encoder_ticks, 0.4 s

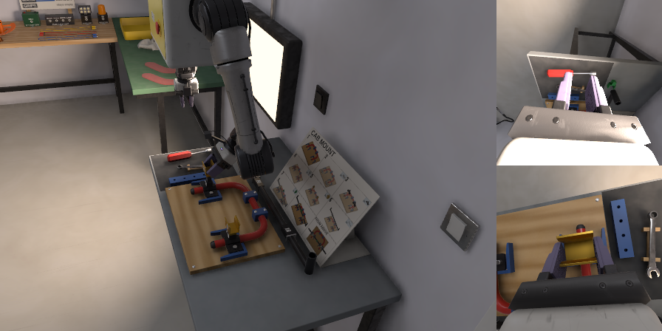R joints 9 24 -79 97 57 -89 -110, 58 -60 128, -71 1 -71, 0 100 1, 46. L joints 4 73 -91 132 4 -59 -7, 62 320 208, 1 0 -100, 99 -10 1, 26. Torso joints 706. Base. Camera -266 -1189 993, 31 75 -58, 94 -35 6
2147,2319,1149,3147,2695,1039,793,46,2094,2878,1018,3551,2089,1372,1963,26,706,0,0,2048

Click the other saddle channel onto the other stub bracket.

2148,2303,1148,3093,2693,1061,768,36,2094,2878,1018,3551,2089,1372,1963,26,706,0,0,2048
